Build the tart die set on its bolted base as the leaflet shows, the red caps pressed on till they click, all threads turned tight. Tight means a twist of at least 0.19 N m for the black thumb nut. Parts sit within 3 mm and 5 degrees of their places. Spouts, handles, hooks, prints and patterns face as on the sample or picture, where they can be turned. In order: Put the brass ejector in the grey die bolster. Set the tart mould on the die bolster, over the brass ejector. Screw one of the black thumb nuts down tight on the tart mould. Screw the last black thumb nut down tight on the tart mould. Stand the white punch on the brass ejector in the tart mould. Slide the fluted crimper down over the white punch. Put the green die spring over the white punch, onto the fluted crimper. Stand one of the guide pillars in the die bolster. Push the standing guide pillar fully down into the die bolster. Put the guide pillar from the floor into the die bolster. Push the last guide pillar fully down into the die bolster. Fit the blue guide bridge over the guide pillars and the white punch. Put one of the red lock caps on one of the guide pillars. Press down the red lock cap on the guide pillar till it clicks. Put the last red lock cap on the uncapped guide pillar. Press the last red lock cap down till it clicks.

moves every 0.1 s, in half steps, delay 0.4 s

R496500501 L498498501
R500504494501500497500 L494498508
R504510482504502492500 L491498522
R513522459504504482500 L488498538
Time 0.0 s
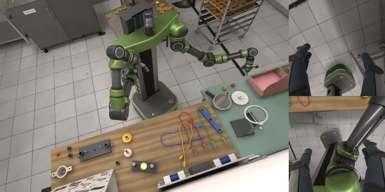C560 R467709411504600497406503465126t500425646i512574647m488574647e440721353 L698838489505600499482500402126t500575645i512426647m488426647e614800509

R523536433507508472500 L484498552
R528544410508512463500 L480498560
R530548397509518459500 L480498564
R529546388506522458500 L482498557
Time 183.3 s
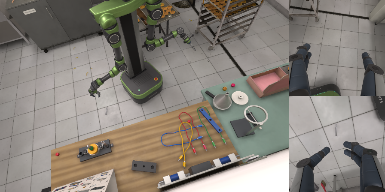C560 R317909491500600500600500509034t500474645i512525646m488525647e407823529 L597852610554582518532500405126t500575645i512426647m488426647e481821589

R500542500e505554502 L499542503e502554499
R500532500e505544502 L501534502e502544499
R501524502e503532501 L500524500e500532500
R498514501e500518500 L500516500e500518500
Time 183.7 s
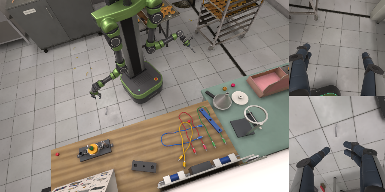C560 R317918491500600500600500509034t500474645i512525646m488525647e407832529 L597860609554582518532500405126t500575645i512426647m488426647e481830589

R498508501
hold
hold
hold
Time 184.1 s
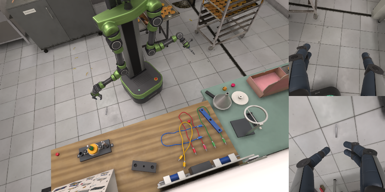C560 R317924491500600500600500509034t500474645i512525646m488525647e407840529 L597867610554582518532500405126t500575645i512426647m488426647e481838589

R500504500 L500504500
R500512500e500510500 L500512500e500510500
R500522500e503522501 L500522500e500522500
R501534502e503536501 L500534500e500536500
R501544502e503546501 L501544502e500546500
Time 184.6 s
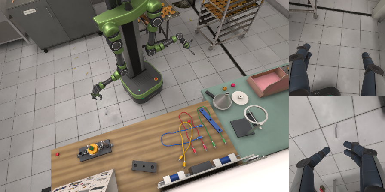C560 R316925491500600500600500509034t500474645i512525646m488525647e407841529 L597868610554582518532500405126t500575645i512426647m488426647e481839589

R501556502e500552500 L501556502e500552500
R500566500e497554499 L501566502e497554499
R500566500e497554499 L500566500e497554499
R500560500e500554500 L500560500e497554499
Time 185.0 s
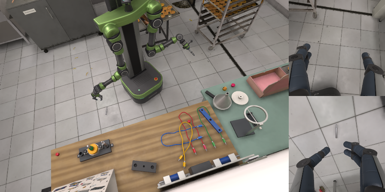C560 R316929491500600500600500509034t500474645i512525646m488525647e407844529 L597872609554582518532500405126t500575645i512426647m488426647e481842589

R500554500e500554500 L500556500e500554500
R500552500e500554500 L500554500e500554500
R500554500e500554500 L500556500e500554500
R500552500e503554501 L500554500e500554500
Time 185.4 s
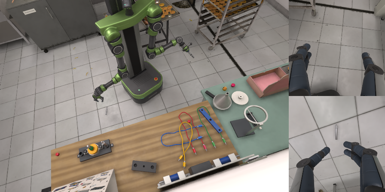C560 R316940491500600500600500509034t500474645i512525646m488525647e407852529 L597882610554582518532500405126t500575645i512426647m488426647e481851589

R500554500e500554500 L500554500e500554500
R500552500e503554501 L500552500e500554500
R500556500e500554500 L501554502e500554500
R500552500e503554501 L501554502e500554500
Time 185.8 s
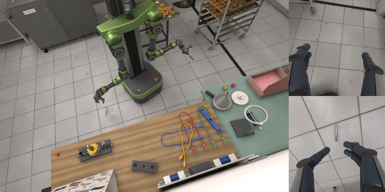C560 R316949491500600500600500509034t500474645i512525646m488525647e407861528 L597891610554582518532500405126t500575645i512426647m488426647e481860589

R500554500e500554500 L501554502e500554500
R500552500e503554501 L500552500e500554500
R500554500e500554500 L500554500e500554500
R500554500e500554500 L500554500e500554500
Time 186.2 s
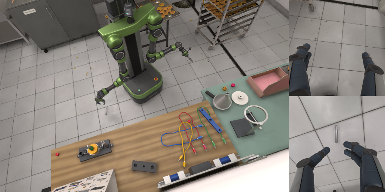C560 R316958491500600500600500509034t500474645i512525646m488525647e407871528 L597900610554582518532500405126t500575645i512426647m488426647e481869589

R500554500e500554500 L500554500e500554500
R500552500e503554501 L500554500e500554500
R500552500e503554501 L500554500e500554500
R500552500e503554501 L500554500e500554500
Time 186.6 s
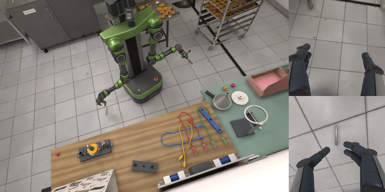C560 R316967491500600500600500509034t500474645i512525646m488525647e407880528 L597909610554582518532500405126t500575645i512426647m488426647e481878589

R500554500e500554500 L500554500e500554500
R500554500e500554500 L500554500e500554500
R500554500e500554500 L500554500e500554500
R500548500e503554501 L500548500e500554500
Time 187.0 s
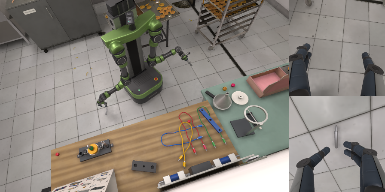C560 R316976491500600500600500509034t500474645i512525646m488525647e407889528 L597918610554582518532500405126t500575645i512426647m488426647e481887589

R500540500e505554502 L500540500e503554501
R500528500e505540502 L501528502e503540501
Re503524501 Le502524499
hold
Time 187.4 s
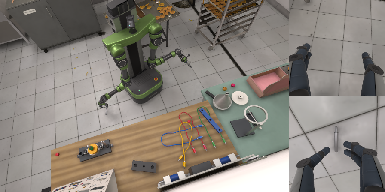C560 R316985491500600500600500509034t500474645i512525646m488525647e407898528 L597927609554582518532500405126t500575645i512426647m488426647e481896589

hold
L500502500
hold
hold
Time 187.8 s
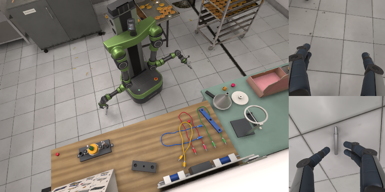C560 R316989491500600500600500509034t500474645i512525646m488525647e407905529 L597931610554582518532500405126t500575645i512426647m488426647e481903589

R499510496501502502500
R497520492501506502500
R495532487500510500500
R497540484500512500500
R497538484498512501500
R496530489498510501500
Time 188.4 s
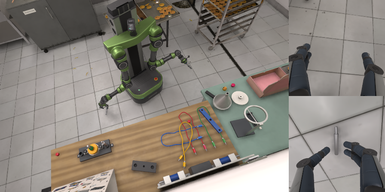C560 R316990491500600500600500508034t500474645i512525646m488525647e407905529 L597932610554582518532500405126t500575645i512426647m488426647e481903589

R498518494
R499508496
hold
hold
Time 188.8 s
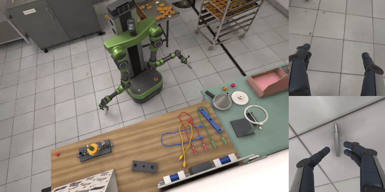C560 R316996488500600500600500502034t500474645i512525646m488525647e403905527 L597932610554582518532500405126t500575645i512426647m488426647e481903589

hold
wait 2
R501510502
R503520501
R503532501
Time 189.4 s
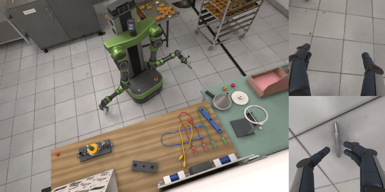C560 R315998487500600499600500500034t500474645i512525646m488525647e401905526 L597932610554582518532500405126t500575645i512426647m488426647e481903589

R503536501
R503534501
R503528501
R501522502
R501518502
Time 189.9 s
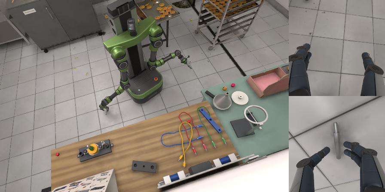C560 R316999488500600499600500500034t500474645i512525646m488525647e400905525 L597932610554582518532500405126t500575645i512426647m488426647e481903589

R500512500
hold
hold
Rt500504500i500496500m500495500
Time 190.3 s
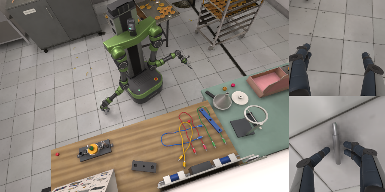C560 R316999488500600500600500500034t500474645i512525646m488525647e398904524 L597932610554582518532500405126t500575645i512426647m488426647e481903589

Ri500495500
Rt500505500
Rt500505500i500495500m500494500
Rt500505500i500495500
Rt500505500i500495500m500494499
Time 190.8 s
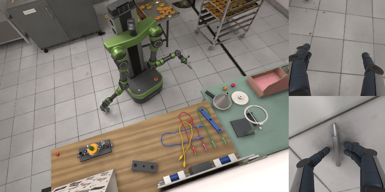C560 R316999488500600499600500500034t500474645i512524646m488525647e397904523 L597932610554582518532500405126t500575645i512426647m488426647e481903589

R498502501503502501500t500505500i500495500m500493499
Rt500505500i500495500
R501502502t500499500i500500499m500495500
R503502501500500500500t500499500i500500499m500495500
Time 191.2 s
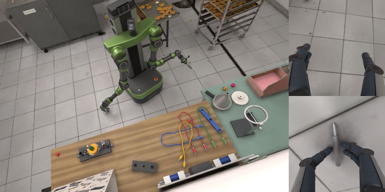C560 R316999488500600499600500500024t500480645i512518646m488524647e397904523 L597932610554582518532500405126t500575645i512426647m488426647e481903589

Rt500501500i500498500m500501500
Rt500506498i500495499m500498499
Rt500511496i500491498m500495498
Rt500513495i500490496m500492497
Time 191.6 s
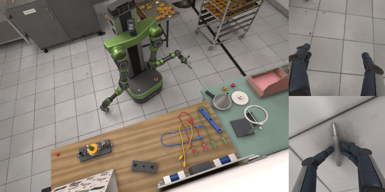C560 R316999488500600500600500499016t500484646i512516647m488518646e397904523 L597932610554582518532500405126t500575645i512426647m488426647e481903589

Rm500491497
hold
Ri500490497
Rm500492497
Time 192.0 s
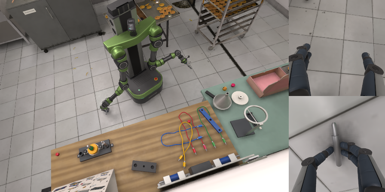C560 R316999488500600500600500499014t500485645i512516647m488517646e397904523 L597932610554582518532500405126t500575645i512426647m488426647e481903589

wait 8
R498490501
R498476501
R498458501
R499446498
R502440499
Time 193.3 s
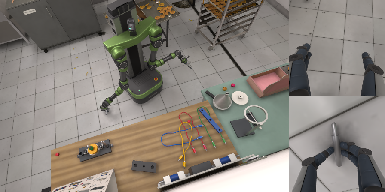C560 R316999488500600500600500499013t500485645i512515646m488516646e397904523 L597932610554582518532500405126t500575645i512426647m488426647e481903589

R499438498
R500448500
R500460500
R500476500t500510496i500489496
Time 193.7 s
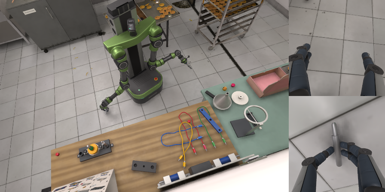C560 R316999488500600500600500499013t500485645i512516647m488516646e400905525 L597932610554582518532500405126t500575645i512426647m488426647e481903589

hold
hold
hold
hold
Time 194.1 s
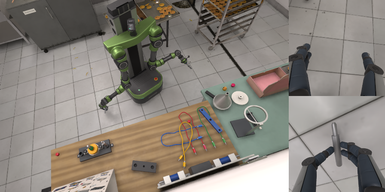C560 R316993488500600500600500499013t500485645i512516647m488516646e404905527 L597932610554582518532500405126t500575645i512426647m488426647e481903589

R502498493495506498500
R507498485489512493500
R512498475482520489500
R516496467474526486500
R517494462471530485500
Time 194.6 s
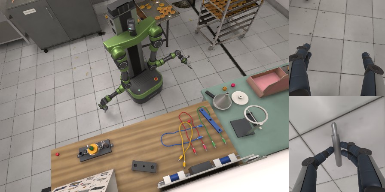C560 R316992488500600500600500499013t500485645i512515647m488516646e404905527 L597932610554582518532500405126t500575645i512426647m488426647e481903589

R515492459471532483500
R515490457471532483500
R514488455470532481500
R514484455472532480500
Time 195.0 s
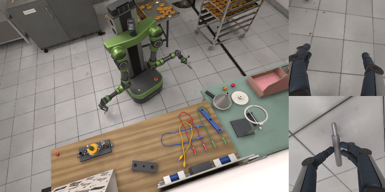C560 R318992483505599489599493488013t500485645i512515647m488516646e404905527 L597932610554582518532500405126t500575645i512426647m488426647e481903589

R514482455472532480500
R512480456472532480500
R510478456471532478500
R508476457473532478500
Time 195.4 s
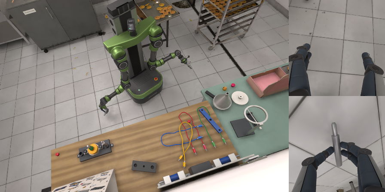C560 R321990476512595471594480472013t500485645i512515647m488516646e403905526 L597932610554582518532500405126t500575645i512426647m488426647e481903589

R508474457473532478500
R508474457475532477500
R506472458474532475500
R505470458474532475500
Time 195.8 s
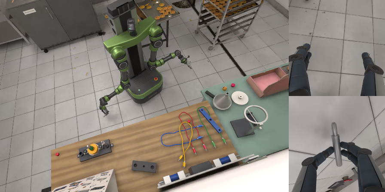C560 R323987468515587453584464460013t500485645i512515647m488516646e402905526 L597932610554582518532500405126t500575645i512426647m488426647e481903589

R503468459474532475500
R501466460474530475500
R501464461476530472500
R500464462476530472500t500509497i500488495
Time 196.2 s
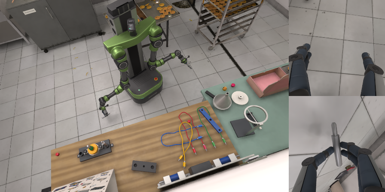C560 R324983460516577438570447453013t500485645i512515647m488516646e401905525 L597932610554582518532500405126t500575645i512426647m488426647e481903589

R500464464478530472500
R498462465478530472500
R498460465477530470500
R497458467477528470500
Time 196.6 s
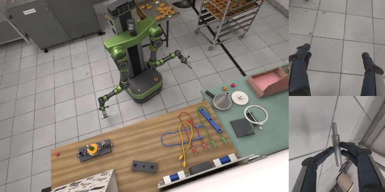C560 R325977453515565425552430450013t500485645i512515647m488516646e399904525 L597932610554582518532500405126t500575645i512426647m488426647e481903589

R497458467479528469500
R496458470478526467500
R496458470480526467500
R495456472479526465500
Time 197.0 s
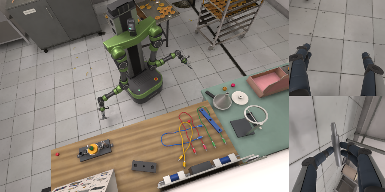C560 R324971446510552415531417453013t500484645i512514646m488516646e398904524 L597932610554582518532500405126t500575645i512426647m488426647e481903589

R495456474479524465500
R493454475479524465500
R494454477481522464500
R494454477482522462500
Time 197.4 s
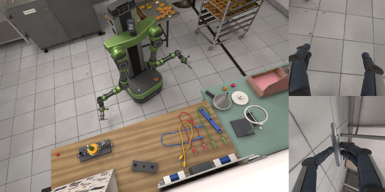C560 R324964441505540408507408461013t500484645i512514646m488516646e397904524 L597932610554582518532500405126t500575645i512426647m488426647e481903589

R495454479482522462500
R495454479482520462500
R495452480482518460500
R494452483482518460500
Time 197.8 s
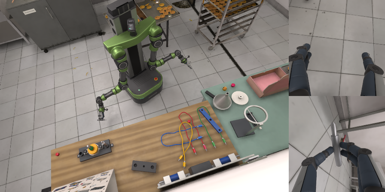C560 R323956437499529404483406472013t500484645i512514646m488515646e396904523 L597932610554582518532500405126t500575645i512426647m488426647e481903589

R495452485484516459500
R495452485484514459500
R497452486486512458500
R497452486485512457500
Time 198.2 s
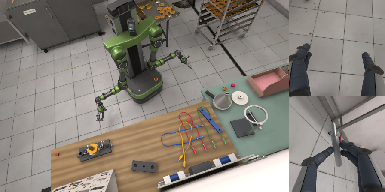C560 R322949433493520402459410484013t500484645i512514646m488515646e394904522 L597932610554582518532500405126t500575645i512426647m488426647e481903589

R500452487485510457500t500511496i500490496m500494498
R501450489485508457500
R501450491487506456500
R502448493487504456500
